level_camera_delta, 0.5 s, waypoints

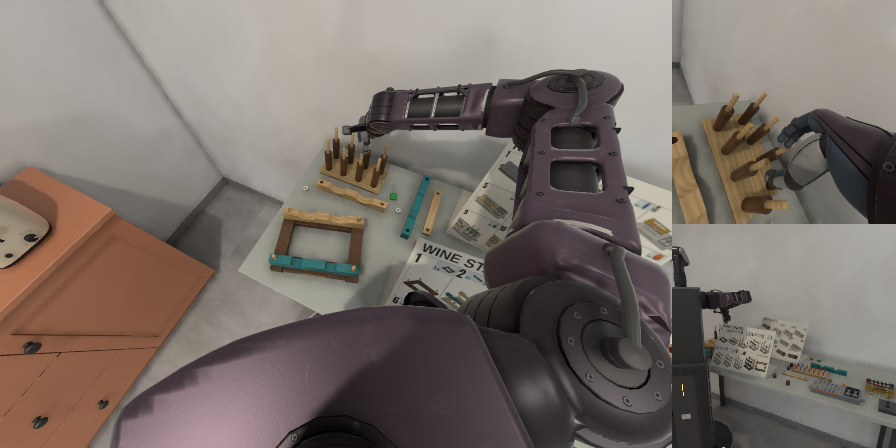R 80 476 502, 0 100 0, -8 0 100, 38, tips 12 14 104, 20 64 105, 6 65 105, -8 34 55, -18 33 50. Base. Camera 644, 0 89 45, 100 0 0

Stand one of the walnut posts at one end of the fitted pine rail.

R497538496500501500499t500500500i500501500m500500500r500500499l500500500
